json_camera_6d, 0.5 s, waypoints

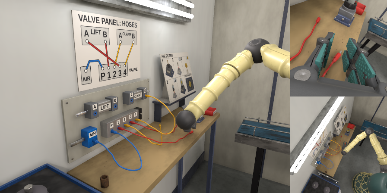R 246 150 1119, 29 19 94, 95 7 -31, 30. Camera 485, 0 -97 -24
{"arm": {"position": [0.246, 0.150, 1.119], "rotation": [0.127, -0.979, 0.162, 0.949, 0.072, -0.307], "gripper": 0.030}}

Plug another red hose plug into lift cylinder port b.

{"arm": {"position": [0.253, 0.181, 1.132], "rotation": [0.119, -0.978, 0.172, 0.949, 0.060, -0.311], "gripper": 0.028}}
